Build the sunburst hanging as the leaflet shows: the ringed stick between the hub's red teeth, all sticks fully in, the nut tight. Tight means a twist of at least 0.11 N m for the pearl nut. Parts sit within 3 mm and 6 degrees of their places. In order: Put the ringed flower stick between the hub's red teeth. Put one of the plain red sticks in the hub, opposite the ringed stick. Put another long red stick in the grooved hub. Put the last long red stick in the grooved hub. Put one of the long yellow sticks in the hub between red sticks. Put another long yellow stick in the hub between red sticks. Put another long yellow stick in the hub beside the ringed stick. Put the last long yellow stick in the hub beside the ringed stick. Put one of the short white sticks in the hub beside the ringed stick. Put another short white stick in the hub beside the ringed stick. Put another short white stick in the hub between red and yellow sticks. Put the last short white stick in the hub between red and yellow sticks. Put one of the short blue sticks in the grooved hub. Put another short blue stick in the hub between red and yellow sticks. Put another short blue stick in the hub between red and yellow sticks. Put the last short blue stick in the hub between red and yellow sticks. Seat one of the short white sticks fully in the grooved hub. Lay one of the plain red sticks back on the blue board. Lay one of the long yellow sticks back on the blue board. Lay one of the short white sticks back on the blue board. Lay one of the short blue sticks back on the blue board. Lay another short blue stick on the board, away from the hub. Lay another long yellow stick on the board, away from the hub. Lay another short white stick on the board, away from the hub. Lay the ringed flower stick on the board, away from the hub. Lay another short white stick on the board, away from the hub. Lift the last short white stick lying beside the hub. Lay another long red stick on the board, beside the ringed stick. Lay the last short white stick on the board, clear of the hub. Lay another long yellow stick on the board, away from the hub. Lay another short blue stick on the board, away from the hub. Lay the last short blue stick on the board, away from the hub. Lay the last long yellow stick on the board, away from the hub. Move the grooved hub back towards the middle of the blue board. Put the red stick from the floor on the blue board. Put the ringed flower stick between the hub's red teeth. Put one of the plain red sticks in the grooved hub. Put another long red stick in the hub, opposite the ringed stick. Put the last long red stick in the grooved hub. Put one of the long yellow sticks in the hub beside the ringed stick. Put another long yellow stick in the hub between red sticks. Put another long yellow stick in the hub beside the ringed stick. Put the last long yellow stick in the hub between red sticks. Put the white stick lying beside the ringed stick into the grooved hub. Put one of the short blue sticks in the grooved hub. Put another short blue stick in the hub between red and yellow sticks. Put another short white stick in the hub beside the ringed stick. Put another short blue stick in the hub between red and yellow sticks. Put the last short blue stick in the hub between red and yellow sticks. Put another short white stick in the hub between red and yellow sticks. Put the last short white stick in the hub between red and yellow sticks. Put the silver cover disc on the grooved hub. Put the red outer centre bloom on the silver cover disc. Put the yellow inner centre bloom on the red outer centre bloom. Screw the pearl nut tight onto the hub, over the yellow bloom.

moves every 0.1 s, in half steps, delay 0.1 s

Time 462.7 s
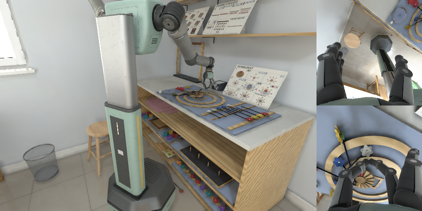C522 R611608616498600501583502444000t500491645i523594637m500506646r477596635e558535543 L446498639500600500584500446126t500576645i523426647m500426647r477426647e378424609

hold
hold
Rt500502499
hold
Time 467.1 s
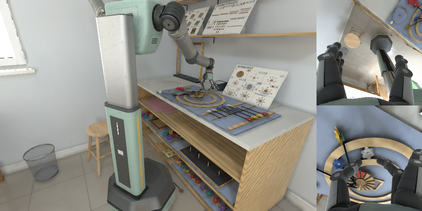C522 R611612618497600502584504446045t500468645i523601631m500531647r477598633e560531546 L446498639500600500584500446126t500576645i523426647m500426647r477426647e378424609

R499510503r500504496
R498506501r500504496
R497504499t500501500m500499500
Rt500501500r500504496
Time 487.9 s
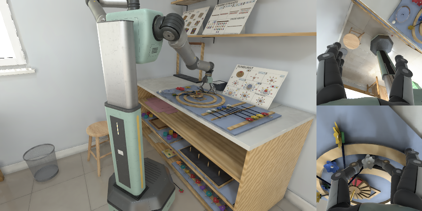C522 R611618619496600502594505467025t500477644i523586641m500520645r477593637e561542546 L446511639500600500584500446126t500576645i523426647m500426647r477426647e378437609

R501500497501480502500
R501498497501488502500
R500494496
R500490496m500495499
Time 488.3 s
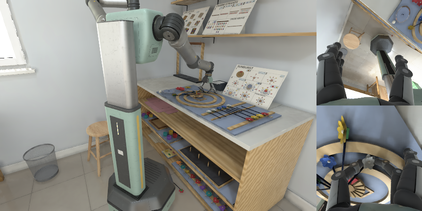C522 R611618619495600501598505479025t500478644i523585642m500520645r477593637e562542546 L446511639500600500584500446126t500576645i523426647m500426647r477426647e378437609

R498488496
R498486496t500501500i500501499m500498500r500501499
R500486496t500501500i500503498r500502498
Rt500501500m500499500
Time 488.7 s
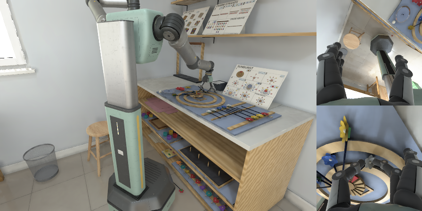C522 R611616619495600501598505479018t500480643i523585642m500516645r477592638e561543546 L446511639500600500584500446126t500576645i523426647m500426647r477426647e378437609

Rt500500502i500517488m500501502r500512490
R499498498t500502502m500499502
Rt500502501m500498501
Rt500504500m500496500
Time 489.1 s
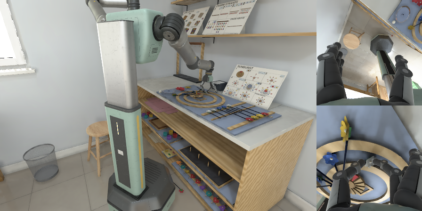C522 R611615619495600501598505479017t500481645i523600631m500516647r477599633e561543546 L446511639500600500584500446126t500576645i523426647m500426647r477426647e378437609

Rt500505500m500495500
Rt500505500i500501499m500495500r500503497
Rt500505500m500495500
Rt500501499m500498499
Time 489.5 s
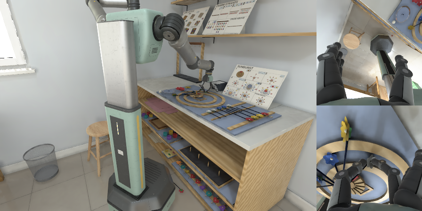C522 R611615619495600501598505479010t500485645i523602629m500513647r477600632e561543546 L446511639500600500584500446126t500576645i523426647m500426647r477426647e378437609

R499500498t500504498i500497503m500493497r500501499
Ri500495504r500498501
Ri500494505m500493497r500497503
Rt500504499i500494505m500493498r500497503
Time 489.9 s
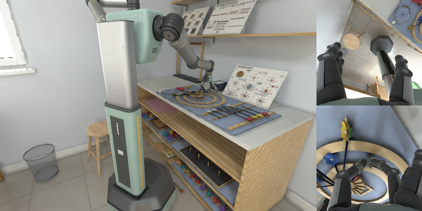C522 R611615619495600501598505479008t500486644i523599632m500512646r477596635e562542546 L446511639500600500584500446126t500576645i523426647m500426647r477426647e378437609

Ri500494505r500498501
Ri500493505
Ri500493504r500499501
hold
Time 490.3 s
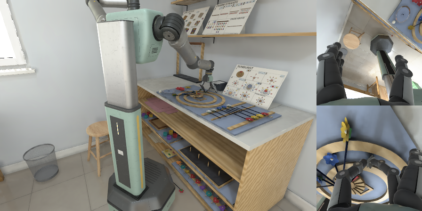C522 R611615619495600501598505479007t500486645i523592638m500511646r477590639e561542546 L446511639500600500584500446126t500576645i523426647m500426647r477426647e378437609

Ri500494503m500493497
hold
hold
hold
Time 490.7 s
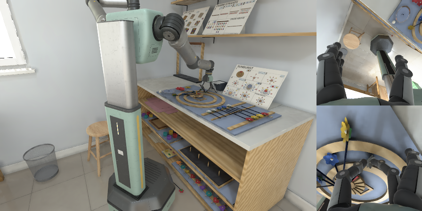C522 R611615619495600501598505479007t500486645i523586641m500511646r477592638e561542546 L446511639500600500584500446126t500576645i523426647m500426647r477426647e378437609

hold
hold
hold
hold
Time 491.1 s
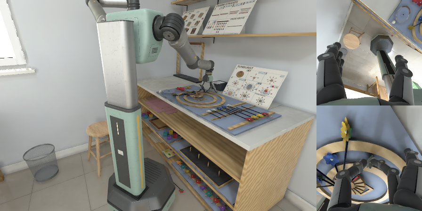C522 R611615619495600501598505479007t500486645i523585641m500511646r477592638e561542546 L446511639500600500584500446126t500576645i523426647m500426647r477426647e378437609

hold
hold
hold
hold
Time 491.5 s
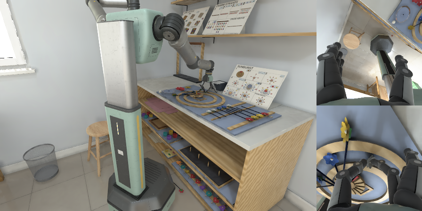C522 R611615619495600501598505479007t500486645i523585641m500511646r477592638e561542546 L446511639500600500584500446126t500576645i523426647m500426647r477426647e378437609

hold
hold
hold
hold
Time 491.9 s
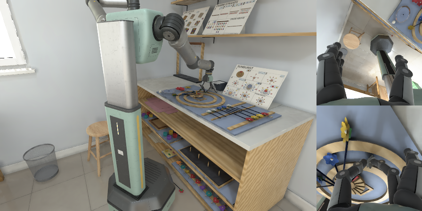C522 R611615619495600501598505479007t500486645i523585641m500511646r477592638e561542546 L446511639500600500584500446126t500576645i523426647m500426647r477426647e378437609

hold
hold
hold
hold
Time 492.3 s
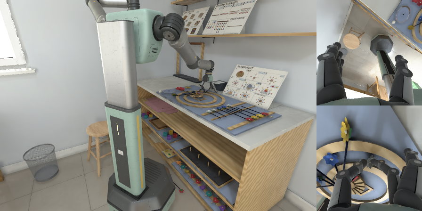C522 R611615619495600501598505479007t500486645i523585641m500511646r477592638e561542546 L446511639500600500584500446126t500576645i523426647m500426647r477426647e378437609

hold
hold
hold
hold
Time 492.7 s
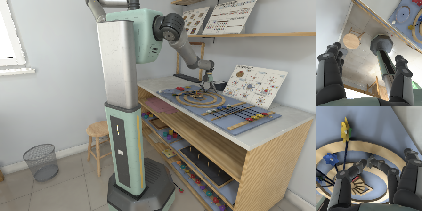C522 R611615619495600501598505479007t500486645i523585641m500511646r477592638e561542546 L446511639500600500584500446126t500576645i523426647m500426647r477426647e378437609

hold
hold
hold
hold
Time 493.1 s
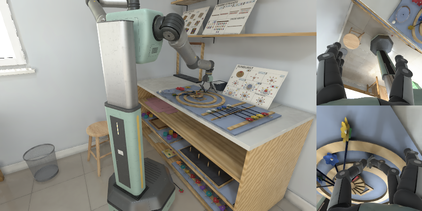C522 R611615619495600501598505479007t500486645i523585641m500511646r477592638e561542546 L446511639500600500584500446126t500576645i523426647m500426647r477426647e378437609

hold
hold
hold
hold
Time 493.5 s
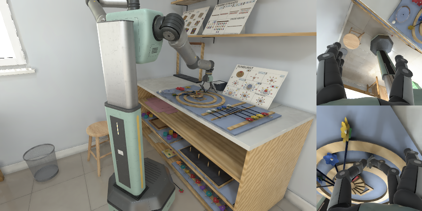C522 R611615619495600501598505479007t500486645i523585641m500511646r477592638e561542546 L446511639500600500584500446126t500576645i523426647m500426647r477426647e378437609

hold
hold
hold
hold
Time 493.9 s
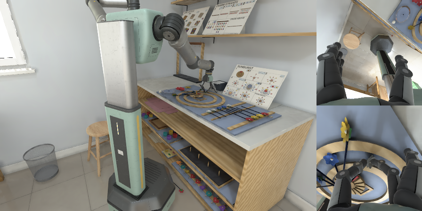C522 R611615619495600501598505479007t500486645i523585641m500511646r477592638e561542546 L446511639500600500584500446126t500576645i523426647m500426647r477426647e378437609

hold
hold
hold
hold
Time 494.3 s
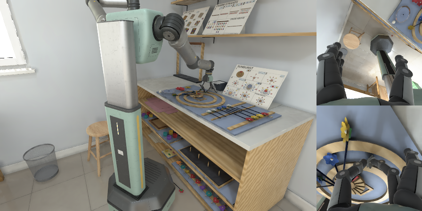C522 R611615619495600501598505479007t500486645i523585641m500511646r477592638e561542546 L446511639500600500584500446126t500576645i523426647m500426647r477426647e378437609

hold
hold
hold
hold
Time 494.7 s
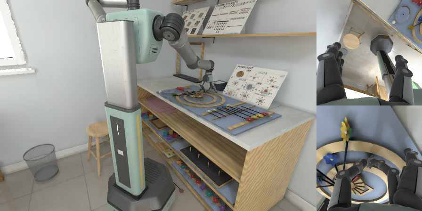C522 R611615619495600501598505479007t500486645i523585641m500511646r477592638e561542546 L446511639500600500584500446126t500576645i523426647m500426647r477426647e378437609

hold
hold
Rt500504498i500499501m500494498
hold
